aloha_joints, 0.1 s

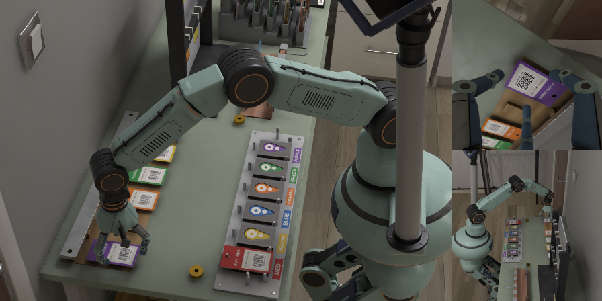R joints -27 49 70 -5 53 29, 534 287 839, 0 0 -100, 100 1 0, 85, tips 0 -51 147, 44 25 147, -43 25 147. Torso joints 255. Base. Camera 87 1254 2121, 15 -71 -68, -98 -20 0
[-0.474, 0.860, 1.222, -0.086, 0.923, 0.510, 0.60, 0.000, -0.051, 0.147, 0.044, 0.025, 0.147, -0.043, 0.025, 0.147, 0.255, 0.000, 0.000, 0.000]

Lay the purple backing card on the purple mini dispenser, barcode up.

[-0.473, 0.876, 1.217, -0.087, 0.912, 0.511, 0.60, 0.000, -0.051, 0.147, 0.044, 0.025, 0.147, -0.044, 0.026, 0.147, 0.255, 0.000, 0.000, 0.000]
